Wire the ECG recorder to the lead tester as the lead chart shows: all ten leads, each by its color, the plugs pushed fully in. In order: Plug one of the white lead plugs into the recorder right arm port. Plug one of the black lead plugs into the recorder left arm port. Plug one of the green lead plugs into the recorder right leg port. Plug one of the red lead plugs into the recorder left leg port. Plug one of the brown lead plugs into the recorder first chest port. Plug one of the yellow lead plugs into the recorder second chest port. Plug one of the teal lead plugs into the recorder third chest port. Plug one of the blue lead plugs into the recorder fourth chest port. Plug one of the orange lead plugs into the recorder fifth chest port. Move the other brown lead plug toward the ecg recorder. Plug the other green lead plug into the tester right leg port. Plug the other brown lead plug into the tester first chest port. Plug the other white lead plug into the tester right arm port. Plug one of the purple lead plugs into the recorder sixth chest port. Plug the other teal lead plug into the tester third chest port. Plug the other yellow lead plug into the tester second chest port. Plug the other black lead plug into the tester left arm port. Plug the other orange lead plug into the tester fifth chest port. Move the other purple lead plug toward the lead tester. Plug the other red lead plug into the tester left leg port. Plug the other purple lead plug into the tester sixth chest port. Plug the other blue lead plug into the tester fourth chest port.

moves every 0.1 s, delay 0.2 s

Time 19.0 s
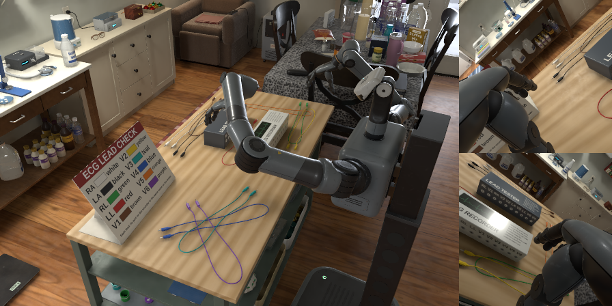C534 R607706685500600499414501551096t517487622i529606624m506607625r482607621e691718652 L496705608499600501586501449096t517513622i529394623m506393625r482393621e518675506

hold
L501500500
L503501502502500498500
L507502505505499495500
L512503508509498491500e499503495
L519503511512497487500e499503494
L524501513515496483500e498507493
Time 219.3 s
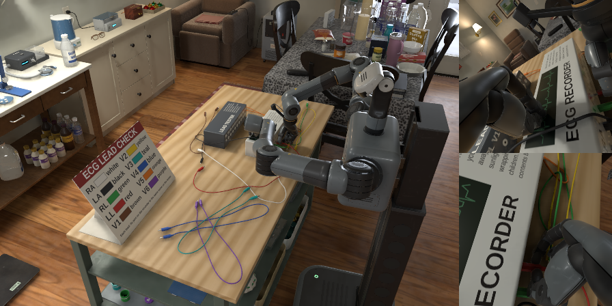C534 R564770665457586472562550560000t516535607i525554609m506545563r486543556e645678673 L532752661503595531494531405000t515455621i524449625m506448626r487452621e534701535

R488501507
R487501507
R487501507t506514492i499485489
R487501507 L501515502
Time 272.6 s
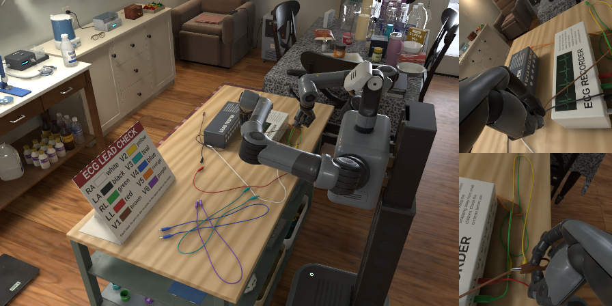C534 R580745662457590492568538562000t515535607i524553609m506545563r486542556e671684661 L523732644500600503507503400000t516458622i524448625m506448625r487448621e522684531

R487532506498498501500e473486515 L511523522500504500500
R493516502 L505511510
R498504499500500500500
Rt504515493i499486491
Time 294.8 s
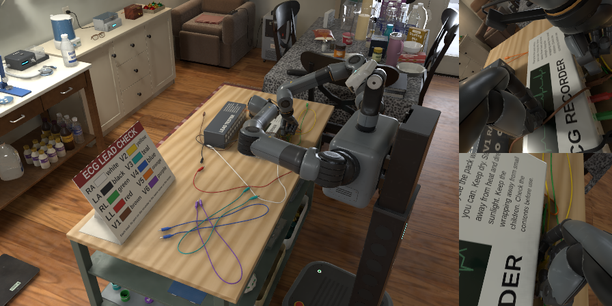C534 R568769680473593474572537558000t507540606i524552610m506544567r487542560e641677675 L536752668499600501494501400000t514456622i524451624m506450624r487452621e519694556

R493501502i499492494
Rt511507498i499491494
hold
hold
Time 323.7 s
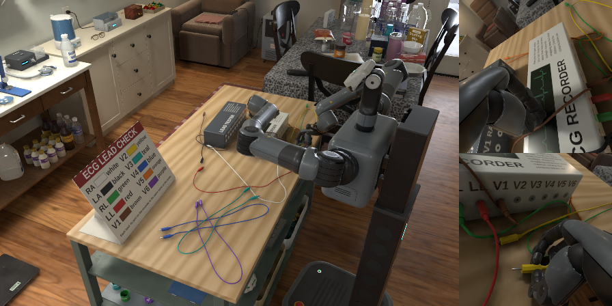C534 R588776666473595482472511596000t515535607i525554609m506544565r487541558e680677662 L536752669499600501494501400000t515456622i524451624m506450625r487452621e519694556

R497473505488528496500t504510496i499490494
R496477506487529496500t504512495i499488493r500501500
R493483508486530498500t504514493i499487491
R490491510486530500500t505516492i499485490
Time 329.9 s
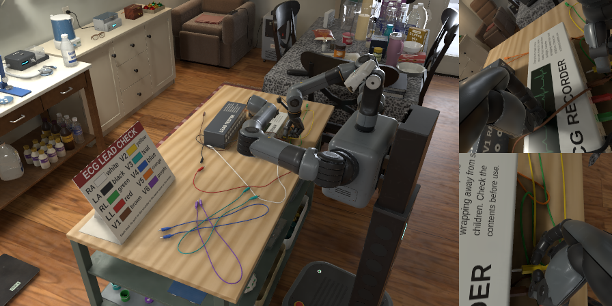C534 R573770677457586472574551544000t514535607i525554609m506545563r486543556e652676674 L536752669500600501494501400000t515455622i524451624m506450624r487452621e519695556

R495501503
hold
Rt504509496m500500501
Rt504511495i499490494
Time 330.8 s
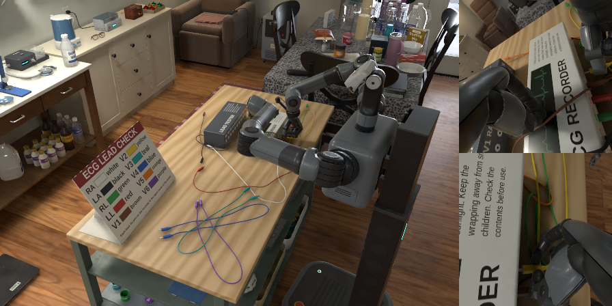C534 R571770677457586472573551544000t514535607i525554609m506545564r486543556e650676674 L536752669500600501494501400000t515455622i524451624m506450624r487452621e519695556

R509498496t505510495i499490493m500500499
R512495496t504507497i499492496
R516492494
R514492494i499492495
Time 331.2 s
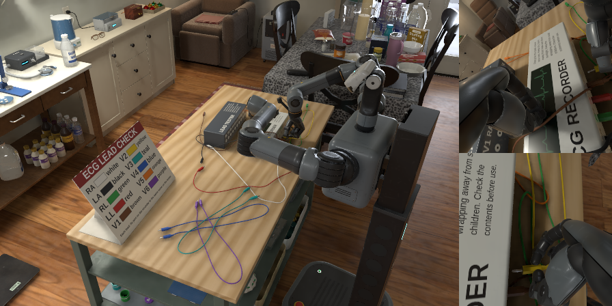C534 R574769676457586472573552544000t514535607i525554609m506545563r486543556e653676673 L536752669500600501494501400000t515455622i524451624m506450624r487452621e519695556

R506496497t504509496i499491494
Rt504508496i499492495
hold
Rm500500501
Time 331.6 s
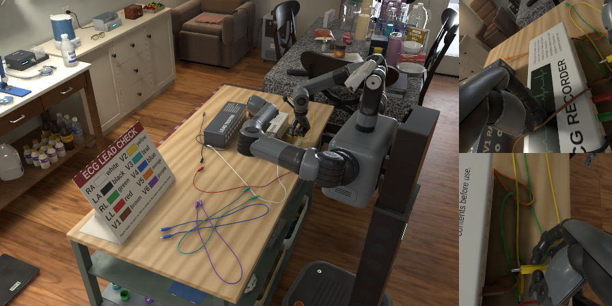C534 R579766674457586472573552544000t514535608i525554610m506545563r486543556e660675672 L536752669500600501494501400000t515455622i524451624m506450624r487452621e519695556

hold
hold
hold
hold
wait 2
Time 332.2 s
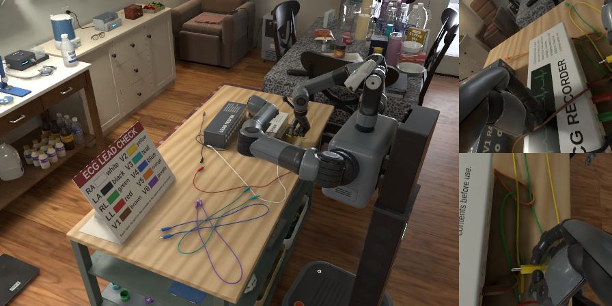C534 R579766674457586472573551544000t515535608i525554610m506545564r486543556e660675672 L536752669500600501494501400000t515455622i524451624m506450624r487452621e519695556

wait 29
R494505504499500498500
R489509507498500497500
R487508508498501496500
R488506507498501496500
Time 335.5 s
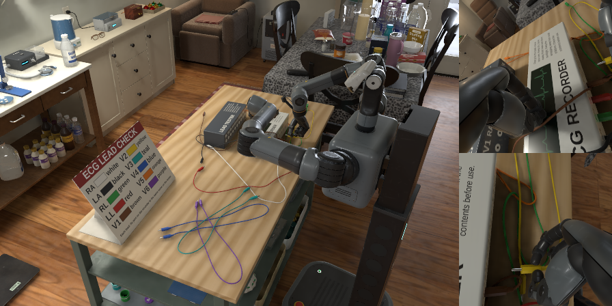C534 R578768675458586471574551544000t515535608i525554610m506545564r486543556e658675672 L536752669500600501494501400000t515455622i524451624m506450624r487452621e519695556

R491504505
R493502504
R495501503
R496501502
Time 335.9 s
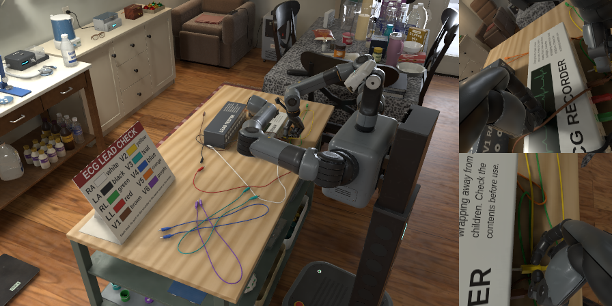C534 R573770677462587469577548542000t515535608i525554610m506545564r486543556e650676674 L536752669500600501494501400000t515455622i524451624m506450624r487452621e519695556

R495501502
R495500503
hold
R499501501
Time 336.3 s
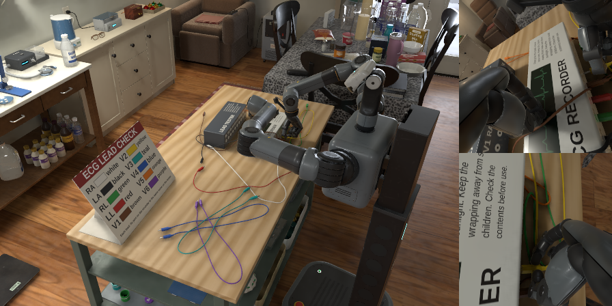C534 R571770678462587469577548542000t515535608i525554610m506545564r486543556e648677675 L536752669500600501494501400000t515455622i524451624m506450624r487452621e519695556

R499501501e498498500
Re498498500
hold
hold
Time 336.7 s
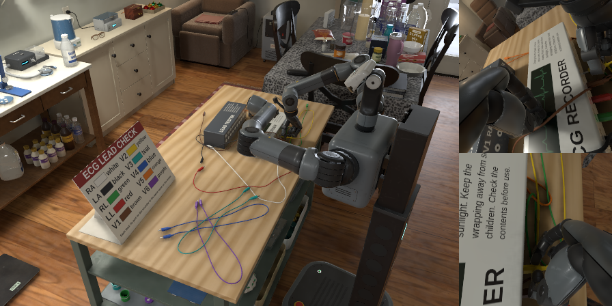C534 R571770678462587469577548542000t515535608i525554610m506545564r486543556e647676675 L536752669500600501494501400000t515455622i524451624m506450624r487452621e519695556

hold
R497500500 L501512498
R495500500 L501514498
R493500501500499501500 L501515498
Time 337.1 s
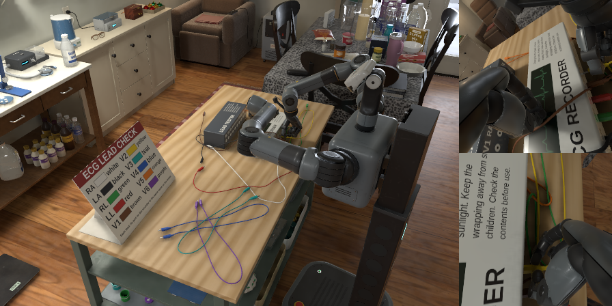C534 R571770678462587469577548542000t515535608i525554610m506545564r486543556e647676675 L536752669500600501494501400000t515455622i524451624m506450624r487452621e519695556

R492500502t503510496i499490493 L501516498
R491500504t504512495i499488492
R489501505t504513494i499486491 L501516498
R488501505t505515493i499484490
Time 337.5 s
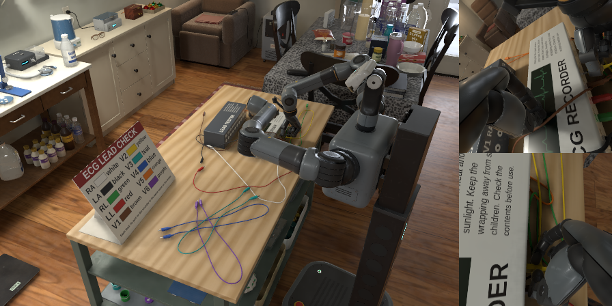C534 R570769678462587469576549543000t515535607i525555610m506545564r486543556e646676675 L536752669500600501494501400000t515455622i524451624m506450624r487452621e519695556

R488500505t506516491i499483488
R489500505t506517491i498482487
R488500504 L501516498
hold
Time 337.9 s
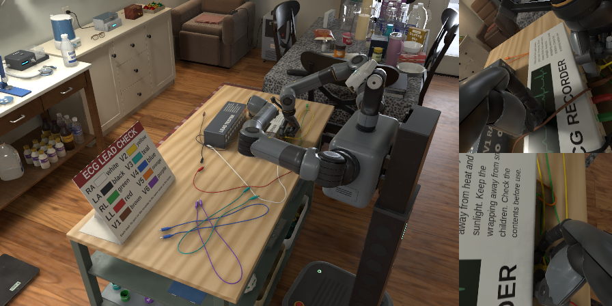C534 R568770679462587469576549542000t513537607i525555610m506545564r486543556e644677675 L536752669500600501494501400000t515455622i524451624m506450624r487452621e519695556

hold
R492499502
hold
hold
hold
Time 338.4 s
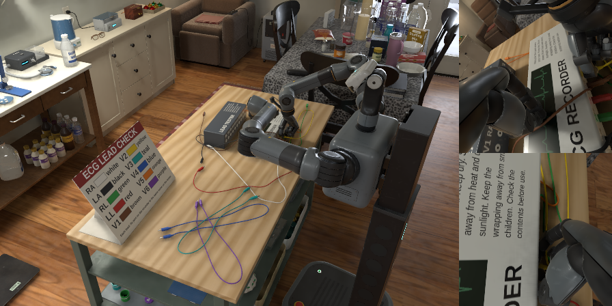C534 R567770679462587469576549542000t512538607i525555610m506545564r486543556e643677675 L536752669500600501494501400000t515455622i524451624m506450624r487452621e519695556

R493499502
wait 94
R496499500t507515492i498482488
R500499498t506508496i499490493m500499503r500499503
R502500497t504497499i501503497m500498507r500497506
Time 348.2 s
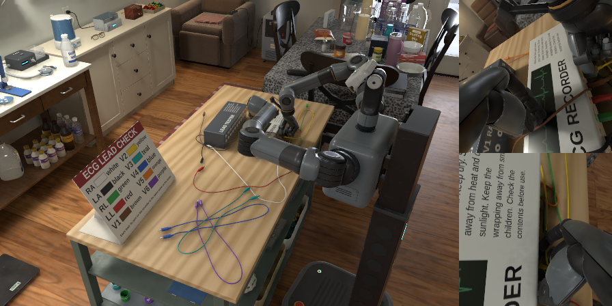C534 R567770679462587469576549542000t512538607i525555610m506545564r486543556e643677675 L536752669500600501494501400000t515455622i524451624m506450624r487452621e519695556

R501500498t502490501i501510499m500500508r500499506 L500515497
R501500499t503489502i501510499m500500506r500498507 L500506498499500500500
R501500500t502491501i501509500m500500505r500499505 L499496499500500501500
R501501500t501497500i500503501 L496484496
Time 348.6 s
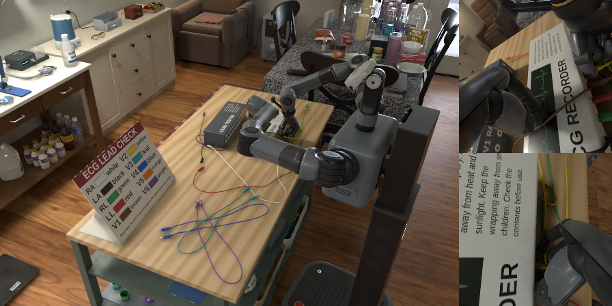C534 R568770678461587469576549543000t516534607i525559608m506543570r487541561e645677675 L536752669500600501494501400000t515455622i524451624m506450624r487452621e519695556

R501498501t501499499m500500502 L491471489501498500500
R503485504500502499500i500499501 L483462478502496500500e486479474
R505469507501504499500i500499500e511489495 L475458469502493500500e483476465
R505454504502509499500 L469458463503491499500e483480457
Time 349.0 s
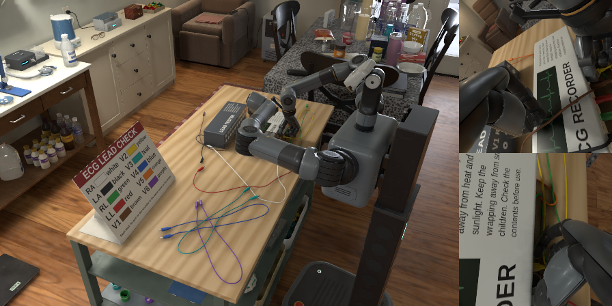C534 R569769679461587469576549543012t517527608i526567609m506544575r487540566e646676675 L534745667499600502495502400000t515455622i524451624m506449625r487452621e517692552

R503446497503514498500 L465462458504490499500t504486495i499509496m500505497r500496500e484485451
R495453480503518497500 L462467455504489500500t503492497i500505498m500503498e488486448
R484465462504520496500 L461472454503489500500t502498498i500502499m500501499e492489447
R478478451504520496500 L460475453503489500500t501504500i500499500m500499500e496491448
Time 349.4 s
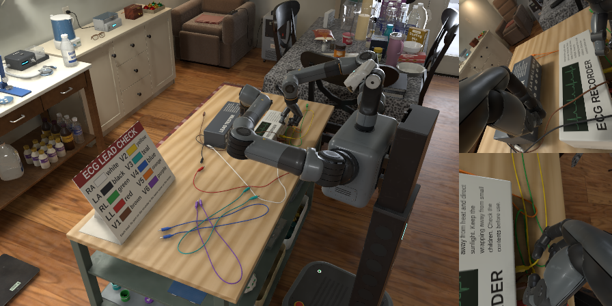C534 R570751680459588477581547534012t517527607i526566609m506544575r487540566e652671672 L521727652499600507507507401000t515455622i524450625m506449625r487452621e510684534

R476487448503520496500 L458478452504489501500t501502500i500500499e500492447
R476493446503521496500 L458478452504489501500e505491448
R476495445503523495500 L460478453503489501500i500501500
R475496444502524494500 L461478454503490501500
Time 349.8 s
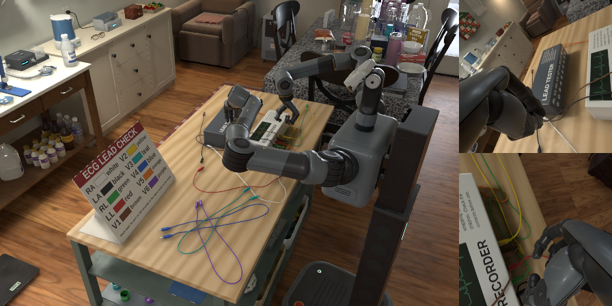C534 R562740662460591494591541510012t517527607i526566609m506544575r487540566e641666672 L504716631496599513524514404000t515458622i524448625m506448625r487448621e508679511

R473497442501526494500 L462481455502491501500i500501500m500501500
R472499440501527494500e445497479 L468485462502493500500
R471500440501527494500e446498474 L476489471501496500500m500501499
R471500440500527494500e450503472 L487493484
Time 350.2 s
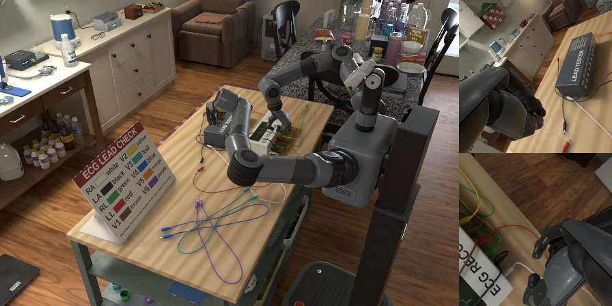C534 R552738638469594512592533478012t517527607i526566609m506544575r487540566e618663667 L487707611492598518538519409000t515458622i524448625m506448625r487448621e513677491

R472501441499528494500e455507471 L495498495
R472503442498528494500e459510470 L499500500
R471504442498527494500 Lm500501500
R471507442497526495500 L501500500500499500500
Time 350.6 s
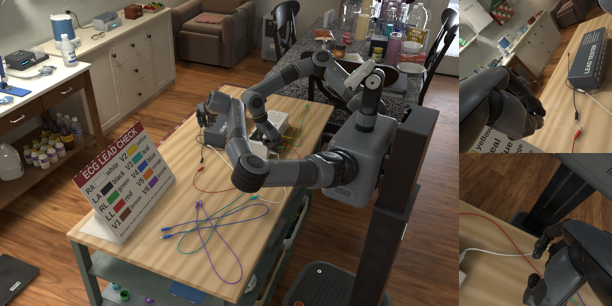C534 R540738612487596523578524443012t517527607i526566609m506544575r487540566e595664654 L480703603492598519541521411000t515458622i524448625m506448625r487448621e515676485

R472511443496525496500
R474520449496524496500 L500500500
R478532457496523496500 Lm500502499
R486546476496521497500
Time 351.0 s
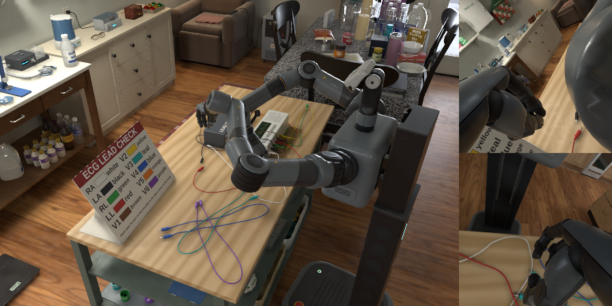C534 R529741587505598522552516416012t517527607i526566609m506544575r487540566e580671640 L480704603492598519542520411000t515458622i524448625m506448625r487448621e515676485

R494556493496519498500
R498552502496515499500
R499541503497510500500
R500524502499505501500
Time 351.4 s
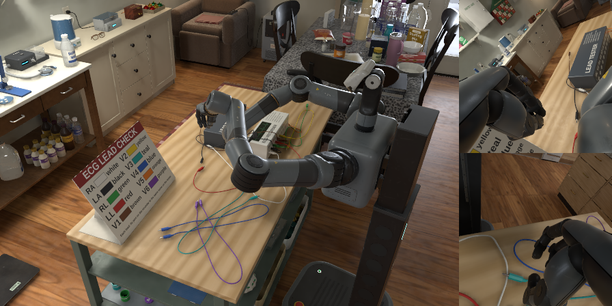C534 R523760574518597513524509403012t517527607i526566609m506544575r487540566e574684635 L480704603492598519542520411000t515458622i524448625m506449625r487448621e515676485

R500509501500502501500
hold
hold
hold
